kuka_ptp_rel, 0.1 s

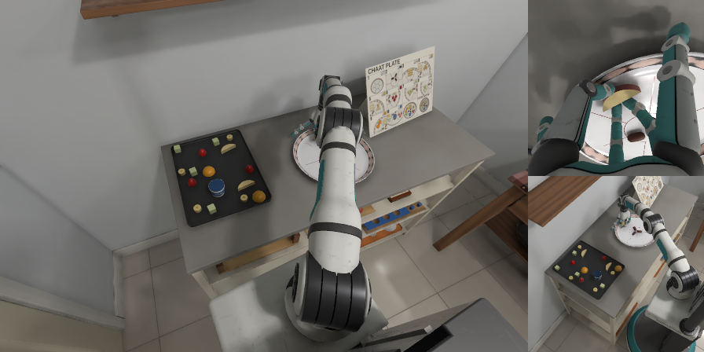R joints 36 72 41 0 67 147, 661 -430 861, 0 0 -100, -100 5 0, 20, tips 0 -16 147, 100 -32 140, 10 16 146, -10 16 146, -112 -36 129. Torso joints 700. Base. Camera 11 152 1640, 55 -26 -79, -43 -90 0

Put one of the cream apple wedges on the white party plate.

PTP_REL {A1 -0.01, A2 -0.11, A3 0.22, A4 0.00, A5 -0.11, A6 0.01}
GRIP(5.2)
